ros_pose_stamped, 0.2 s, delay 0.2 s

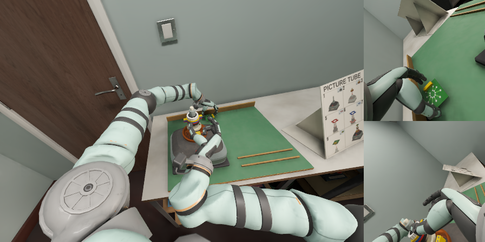R 391 238 1037, 51 85 12, 86 -51 0, 32, tips 13 9 104, 13 70 105, 5 37 63. L 670 391 812, 0 1 -100, -80 59 1, 65, tips 12 0 105, 20 -78 106, 5 -78 105. Base. Head 44 32. Camera 176 65 1292, 48 58 -65, 67 -72 -15
right_pose: {position: {x: 0.3911, y: 0.2379, z: 1.0375}, orientation: {x: -0.578, y: -0.325, z: -0.651, w: 0.370}}
right_gripper: {position: 0.0322}
right_thumb: {thumb_x: 0.0127, thumb_y: 0.0086, thumb_z: 0.1045}
right_index: {index_x: 0.0128, index_y: 0.0702, index_z: 0.1051}
right_middle: {middle_x: 0.0053, middle_y: 0.0365, middle_z: 0.0629}
left_pose: {position: {x: 0.6705, y: 0.3912, z: 0.8121}, orientation: {x: -0.451, y: 0.893, z: 0.004, w: 0.001}}
left_gripper: {position: 0.0654}
left_thumb: {thumb_x: 0.0121, thumb_y: 0.0000, thumb_z: 0.1046}
left_index: {index_x: 0.0199, index_y: -0.0777, index_z: 0.1057}
left_middle: {middle_x: 0.0051, middle_y: -0.0784, middle_z: 0.1054}
base: {forward: 0.0000, left: 0.0000, turn_left: 0.000}
head: {pan: 0.761, tilt: 0.555}

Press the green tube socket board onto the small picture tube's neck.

right_pose: {position: {x: 0.3910, y: 0.2379, z: 1.0375}, orientation: {x: -0.578, y: -0.325, z: -0.651, w: 0.370}}
right_gripper: {position: 0.0323}
right_thumb: {thumb_x: 0.0128, thumb_y: 0.0085, thumb_z: 0.1045}
right_index: {index_x: 0.0129, index_y: 0.0703, index_z: 0.1051}
right_middle: {middle_x: 0.0053, middle_y: 0.0364, middle_z: 0.0629}
left_pose: {position: {x: 0.6710, y: 0.3910, z: 0.7940}, orientation: {x: -0.451, y: 0.892, z: 0.005, w: 0.002}}
left_gripper: {position: 0.0661}
left_thumb: {thumb_x: 0.0122, thumb_y: 0.0003, thumb_z: 0.1046}
left_index: {index_x: 0.0199, index_y: -0.0782, index_z: 0.1057}
left_middle: {middle_x: 0.0051, middle_y: -0.0789, middle_z: 0.1054}
head: {pan: 0.759, tilt: 0.554}
